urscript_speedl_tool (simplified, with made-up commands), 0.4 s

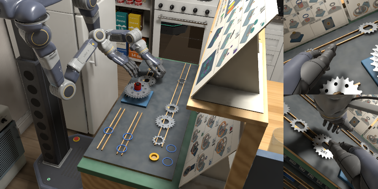R -80 827 1276, 3 100 4, 98 -3 -21, 13, tips 55 99 80, 28 134 106, 4 122 123, -16 124 113, -40 112 95. L 73 856 1270, -3 95 -30, -96 5 27, 0, tips 64 -96 79, 23 -81 105, 5 -85 111, -13 -78 106, -32 -68 91. Base. Camera 899, 2 61 80, 100 -3 0

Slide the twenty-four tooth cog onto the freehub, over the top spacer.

right: speedl(in_tool([0.000, 0.000, 0.000, 0.00, 0.00, 0.00]), a=5)
right: rq_move(255)
right: set_thumb([-0.046, -0.030, 0.019])
right: set_index([0.001, -0.032, 0.017])
right: set_middle([0.003, -0.088, -0.121])
right: set_ring([0.011, -0.120, -0.141])
right: set_little([0.039, -0.136, -0.110])
left: speedl(in_tool([0.000, 0.000, 0.000, 0.00, 0.00, 0.00]), a=5)
left: rq_move(255)
left: set_thumb([0.000, 0.000, 0.000])
left: set_index([0.000, 0.000, 0.000])
left: set_middle([0.000, 0.000, 0.000])
left: set_ring([0.000, 0.000, 0.000])
left: set_little([0.000, 0.000, 0.000])
set_base([0.000, 0.000, 0.000])
